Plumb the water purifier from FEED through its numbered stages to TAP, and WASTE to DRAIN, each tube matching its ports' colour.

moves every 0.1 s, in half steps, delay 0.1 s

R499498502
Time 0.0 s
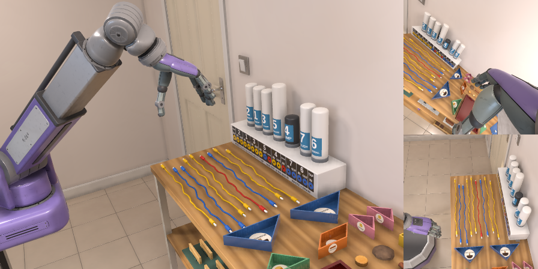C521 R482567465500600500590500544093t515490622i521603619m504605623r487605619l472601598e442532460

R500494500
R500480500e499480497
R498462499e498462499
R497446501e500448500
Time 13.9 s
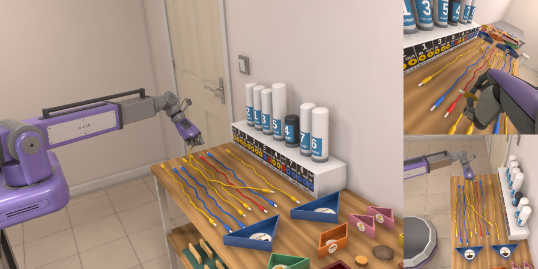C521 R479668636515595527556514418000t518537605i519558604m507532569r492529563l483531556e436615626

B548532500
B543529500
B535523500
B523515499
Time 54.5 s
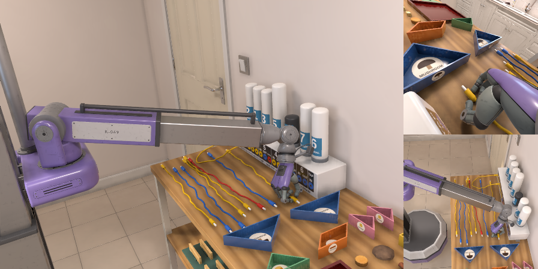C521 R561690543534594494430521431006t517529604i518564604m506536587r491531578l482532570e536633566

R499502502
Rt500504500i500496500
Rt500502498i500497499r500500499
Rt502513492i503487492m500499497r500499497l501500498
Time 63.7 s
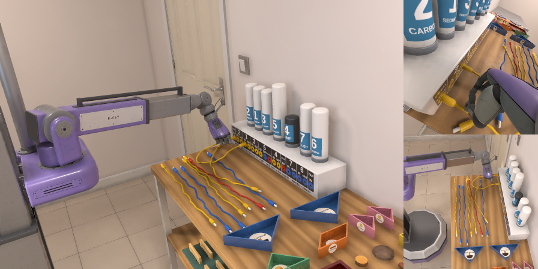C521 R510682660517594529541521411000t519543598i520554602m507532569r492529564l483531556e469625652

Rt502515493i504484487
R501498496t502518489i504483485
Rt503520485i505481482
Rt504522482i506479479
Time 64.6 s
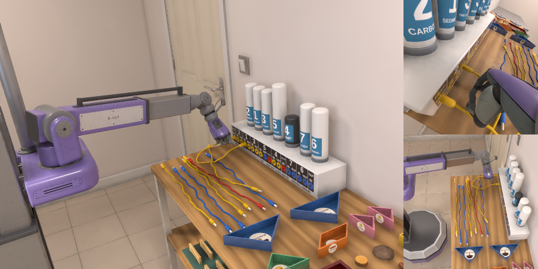C521 R510681660517594529541521411000t517544600i520553602m507532570r492528564l483531556e468624651

R472468489500490500500t499483504i498516503m499504514
R467470492498478499500r500501503
R465476495498466499500t500495501i499504501m499503506r500501503l500502504
R468490501497454497500m500501503r500501503l500501502
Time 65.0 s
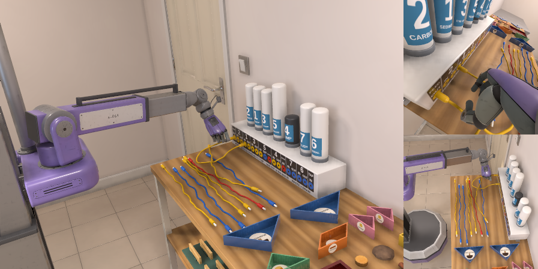C521 R505676659515594530546520414008t517528604i518568604m506535584r492530574l482531567e463621649

R471502504497446497500t501501500l500501502
R471508508497442497500t500501500r500501501l500501502
R471510508498440495500
R471510508498440495500t500501500
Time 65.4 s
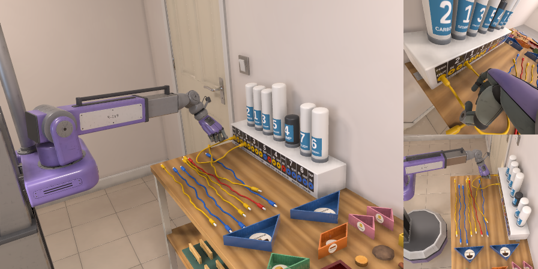C521 R499676660506595531573517433010t518528604i518569605m506536587r492531578l482532570e455621643

R473512509498440495500
R472510511500438496500
R473510509500440496500t500501500
R476508506500448496500
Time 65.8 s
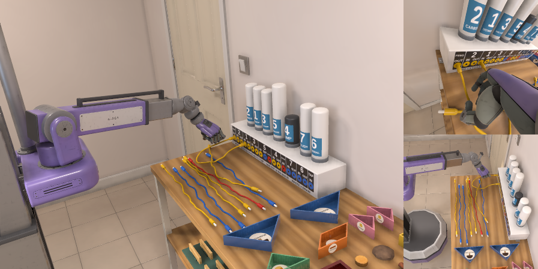C521 R493679662497595530593514467009t517528604i518569605m506536587r492532578l482533570e450623636

R481508506500456496500
R485504505501466496500
R490502503501478498500
hold
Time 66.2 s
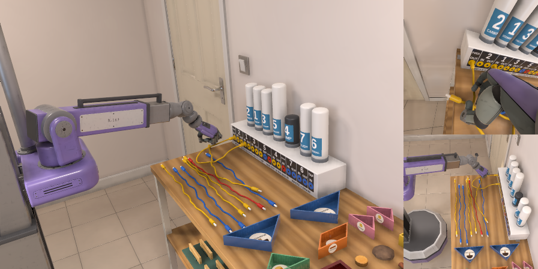C521 R489680664490596527599510499009t517529604i518569605m506536587r492532578l482533570e448625630

hold
R499498497502500501500
hold
hold
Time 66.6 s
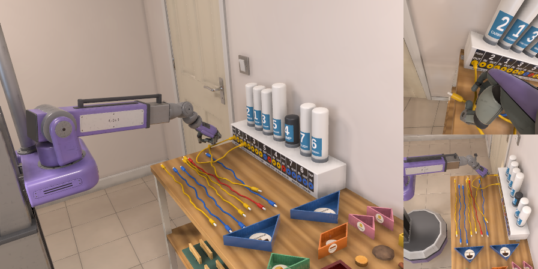C521 R489680664490596527599510501009t517529604i518569605m506536587r492532578l482533570e448625630

R501500498
R500504504
R498510510
R497518518
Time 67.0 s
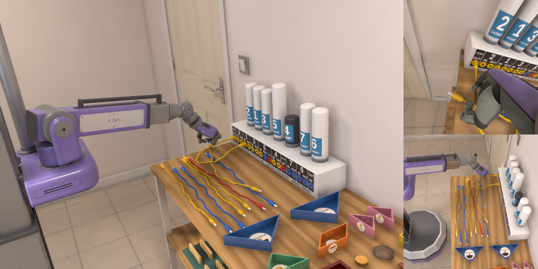C521 R489681665489596527599511502009t517529604i518569605m506536587r492532578l482533570e448626631

R496526522
R497528520
R497526514i500499500
R498524506
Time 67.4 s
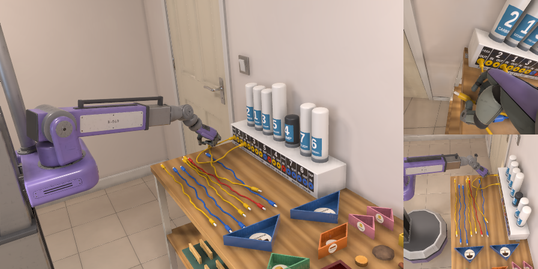C521 R488686669489596527599511501009t517529604i518569605m506536587r492532578l482533570e448630634

R500520500i500498500
R501514498
R501510498
R499506497i500499500
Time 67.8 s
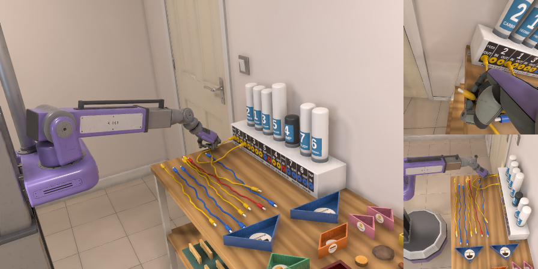C521 R488690669490596527599510502008t517529604i518568605m506537587r492532578l482533570e448633635

hold
hold
Rt500504500i500496500
hold
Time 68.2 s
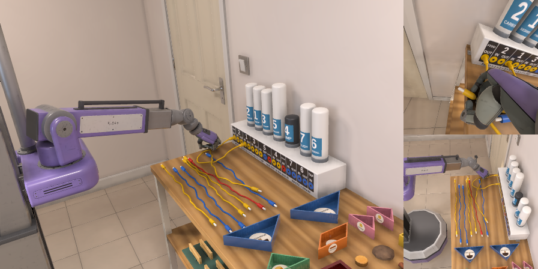C521 R488690669490596527599510502007t517529604i518567605m506537587r492532578l482533570e448633635

Ri500496500
Rt500502499i500495499
Rt500502500i501495499
Rt500502500i500500499
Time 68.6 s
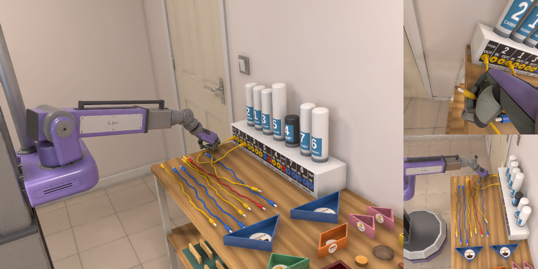C521 R488690669490596527599510502000t517534604i518561604m506537587r492532578l482533570e448633635

Rt500503500i500502500
Rt501504497i501494497m500499499l501500500
Rt502514491i503483490m500498496r500499496l501499497
Rt504522484i506476481
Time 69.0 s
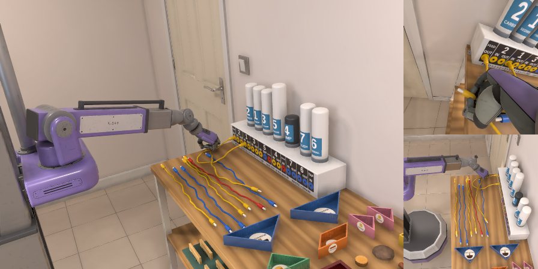C521 R488690669490596527599510502000t518536603i519560604m506537587r492532578l482533570e448633635

Rt504526481i506476479m500498496r500499496l502499496
Rt503527479i505478481m501498496r500499496l502500496
Rt503527479m501498496r500499496l502500496
Ri506477481m500498496r500499496l501499496
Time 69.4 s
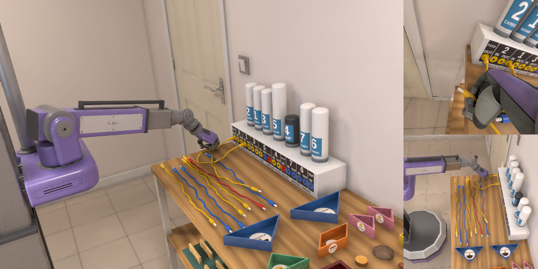C521 R488690669490596527599510502000t518536604i519557602m506535583r492530574l483531565e448633635

Rt503527478i506477480m500499496r500499496l501499496
Rm500499496r500499496l500499496
Rt503527477i506476479m500499496r500499496
R499498497m500499496r500499496l500500497
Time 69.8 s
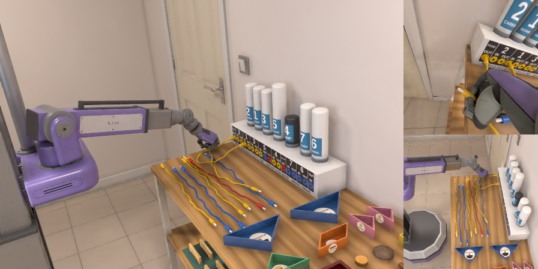C521 R488690669490596527599510502000t518537605i519557603m507534579r492529570l484530561e448633635

R499494497m500499496r500499496
R499486497i506476478m500499496r500500496
R501472498m500499496
R501458498500502500500
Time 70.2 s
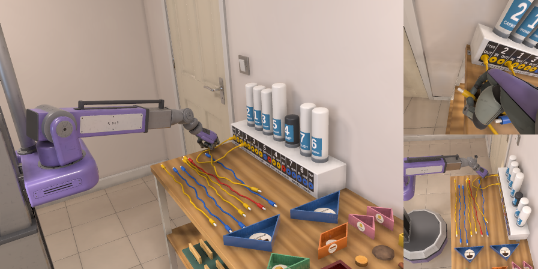C521 R488689669489596527599510502000t518537605i519558603m507532574r492528566l483530557e448633635

R501448496500506500500m500500497r499501498
R502444490500516500500
R506446485500528500500
R508454479500540500500
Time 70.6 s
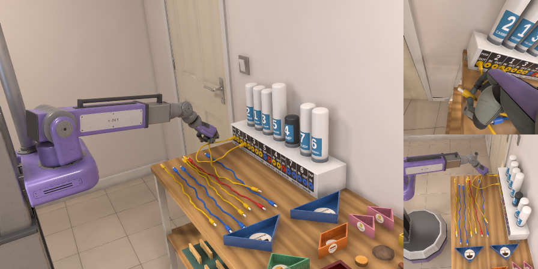C521 R488681669491596528599511497000t518537605i519558603m507532571r492529565l483530557e447625635

R509462476500550500500
R511468472500556500500
R511472470500560500500
R513478471500560500500
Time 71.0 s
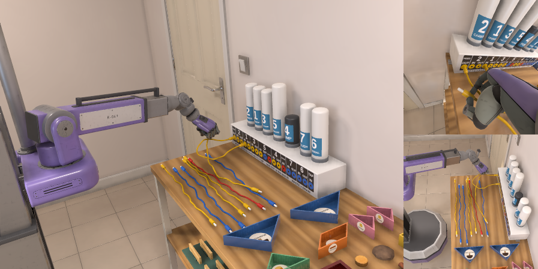C521 R490673665499596529594511467000t518537605i519558603m507532570r492529565l483530557e446619638

R517486472501560503500
R521496472504560506500
R525508473506560507500
R529516475508556507500
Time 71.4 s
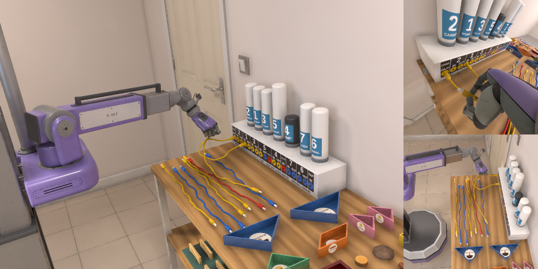C521 R494671659510595529570514430000t518537605i519558603m507532570r492529565l483530557e451617644

R533522480508550507500
R538528489507540505500
R542532501503526503500
R541530509502514501500
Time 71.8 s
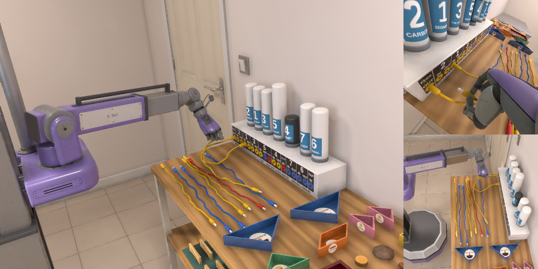C521 R501675656516594530545520413000t518537605i519558603m507532570r492529565l483530557e461621647

R542528514502506501500
R534522511
R525516507
R513508505
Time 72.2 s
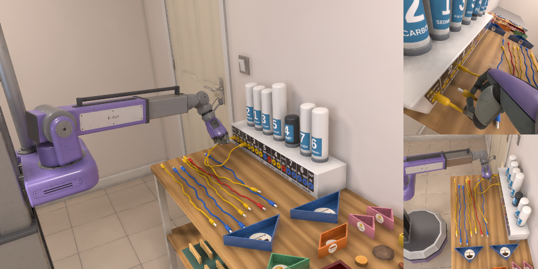C521 R508680658517594530541521411000t518537605i519558603m507532570r492529565l483530557e467624650

hold
hold
hold
R508498501499498504500
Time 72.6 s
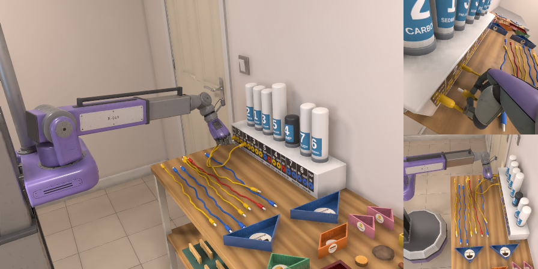C521 R510682659517594530541521411000t518537605i519558603m507532570r492529565l483530557e468625651

R516498504497498507500
R521498506496496509500
R519496505497496507500
R518496504498498506500
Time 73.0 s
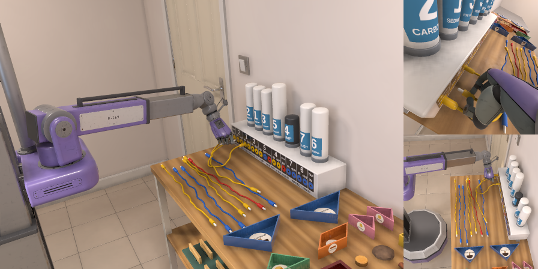C521 R512682660512595528542521412000t518537605i519558603m507532570r492529565l483530557e474625653

R514498503
R512498502
R508498501
R504498500
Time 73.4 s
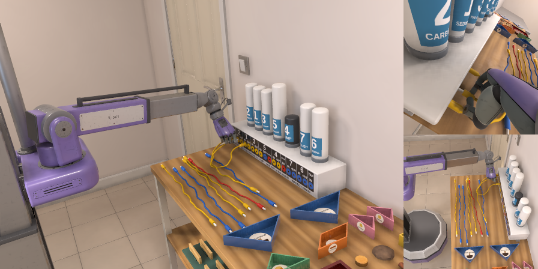C521 R515682661510596528542521412000t518537605i519558603m507532570r492529565l483530557e476624654

hold
hold
hold
hold
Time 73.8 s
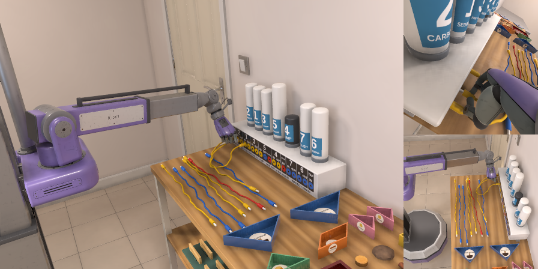C521 R515682661510596528542521412000t518538605i519558603m507532570r492529565l483530557e477625654

hold
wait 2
R506498502
R509498504
R511496504500502500500
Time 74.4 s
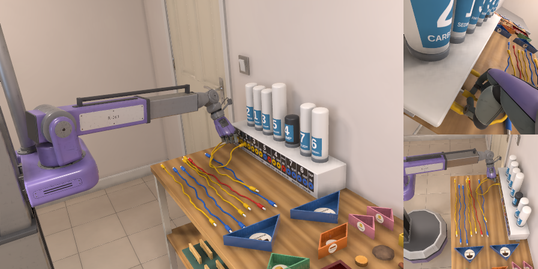C521 R516682662510596528542521412000t517538605i519558603m507532570r492529565l483530557e477625654

R511498504t504521484i505480484
R509498504500502500500t502508495i502492495r500500499
Rt501500500i500501500r500499500
Rt500499500r499500500
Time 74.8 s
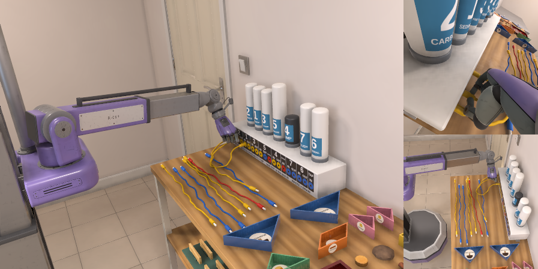C521 R517681662511596527540521411000t517537605i520558604m507532570r492529565l483530557e478624655

Ri499501500r500500499
Rt500498500r500501499
Rt500496500i499503501
Rt500494500i499506501m500500504r500500503l500500502
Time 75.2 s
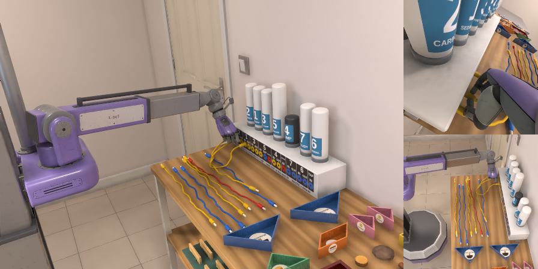C521 R517681662511596527540521411000t517535605i519560604m507532570r492529565l483530557e479624655

Ri499507501m500501507r499501507l500500505
Rt501496500i500504501m500500509l500501510
R497500497498500499500t501497500i500501500m500503510r500501504
R488502493494498500500i500499500m500502506r500501503l500501505
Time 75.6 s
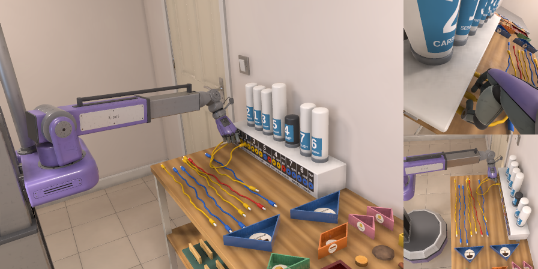C521 R517681662511596527540521411003t517531604i518566605m507533579r491530573l483531565e479624655

R478502490487498501500m500503506r500501503
R480502490489498502500i500499500r500501503l500501502
R489500494r500501503l500501502
Rt500501500m499501503l500501502
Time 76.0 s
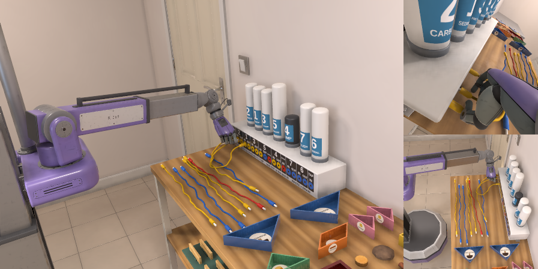C521 R514682661509597521541516410006t518529604i518565605m507535585r492531576l482532567e476625657

Rt500502500i500498500l500501504
Rt500505500i501495499
Rl500500502
Rt500504500i501495499
Ri500495499
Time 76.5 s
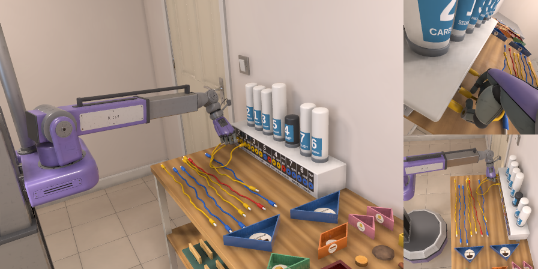C521 R514682661509597521541516410001t518533604i519561604m506536587r492532578l482532570e476625657

hold
Rt500502500i500501500
Rt500503500i500501500
Rt500504500
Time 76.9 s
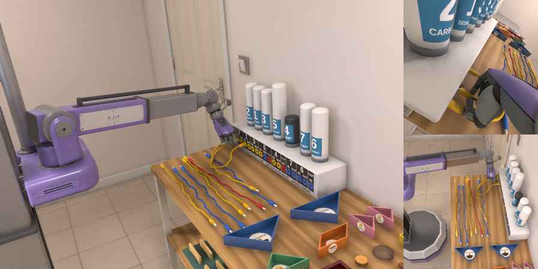C521 R514682661509597521541516410000t518536604i519559604m506536587r492532578l482532570e476625657

hold
Rt501507495i502492495m501499498r500499498l501500499
R499498497t502512491i503486491m501498496r500499496l501499496
R501498498t502515489i503484489l502499496
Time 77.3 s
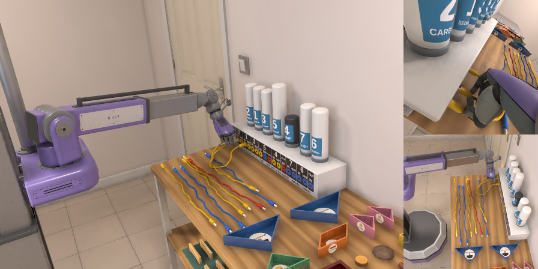C521 R514682661509597521541516410000t518538604i520558603m506536586r492531578l482532570e476625657

R506498502500502500500t502517488m500498496r500499496l502499496
R511498506500504500500i504484489m500498496r500499496l502500496
R515500510500508500500t502520485i504482487m500498496r500499496l501499496
R519500512500512500500t504523482i505480484m500499496r500499496l501499496
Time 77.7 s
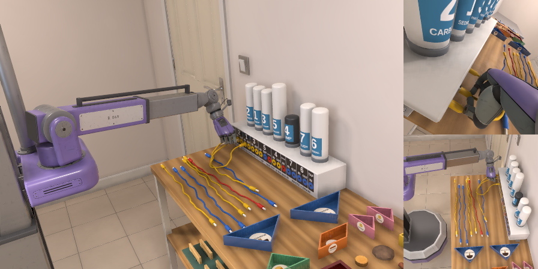C521 R514682661510597521540516409000t517538605i519557603m507533581r492530573l484531564e477626658

R520500514500512500500t505525479i506478481m500499496r500499496l500499496
R520502514501512498500t506526476i506476478m500499496r500499496
Rm500499496r500499496
Rm500499496r500499496l500501498
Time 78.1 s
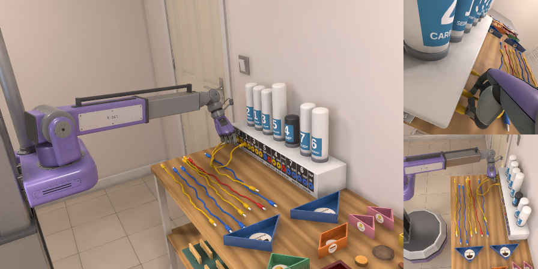C521 R515682662511597520532515407000t514539605i519558603m507532577r492529569l484530560e479626660

Rm500500496r500500496
R517502513
hold
R517502511t506520483i505480485m500500499r500500498
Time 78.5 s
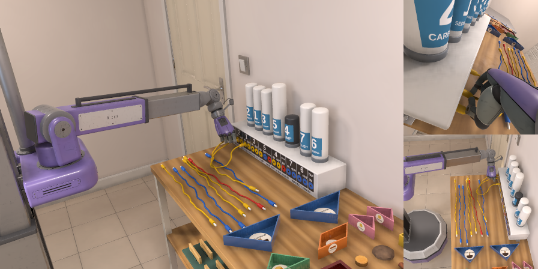C521 R515682662512597520531515406000t514540605i519558603m507532572r492529566l483531557e479626660

R511500504499492502500t502508495i502492496r500500499
R505498498499486502500t500499500i500501500m500500501r500500501
R501498496r500500501
R499500497502494501500t500499499
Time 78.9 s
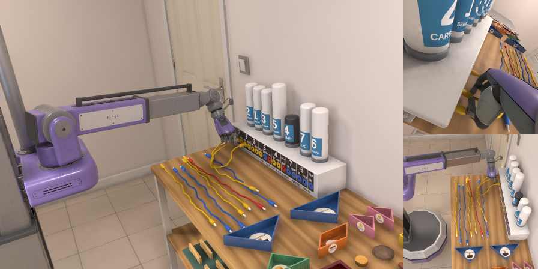C521 R515682662511597520536515408000t514539605i519559603m507532573r492529566l483531557e478625659

R489498494504496495500t500499500i499501501
R481496488504494491500t500497500i499503501
R473492486505494487500t501493500i499507502m500501503r500500503l500500503
R471488485505494487500t502493500i499505501m500502506r499501507l500499505
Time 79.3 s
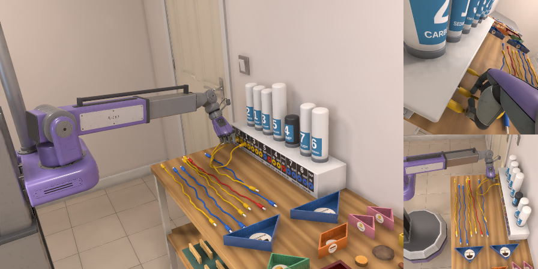C521 R513682661514596522539515409000t514537605i518561604m507532573r492529566l483531557e475625657

R479490488505496491500t503495499i500502500m500501505l499501508
Rm499503510r499500505l500501505
Rr500501503l500501503
Rr500501503l500501502
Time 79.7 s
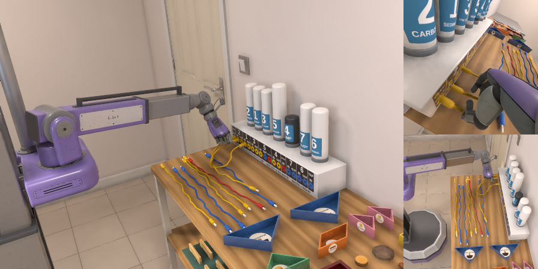C521 R510680659518595525542516411004t517531604i518565605m507534582r491529574l482531565e468625653

Rm500501503l500501502
R508500501498500506500m500501502r500501503l500501506
R525506507492498514500r500501502
R533508510491498518500t500503500i500497500
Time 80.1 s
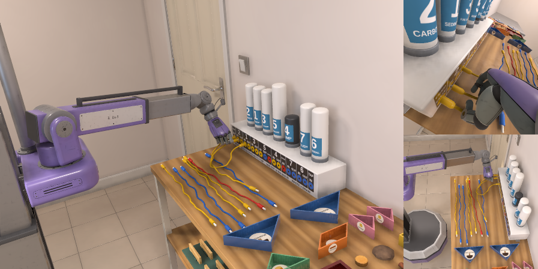C521 R512681660515596524541516410005t517531604i518565605m506536586r492531578l482532569e471625654

R521506508t500505500i500496499
Ri500496499
Ri500495499
Ri500496500
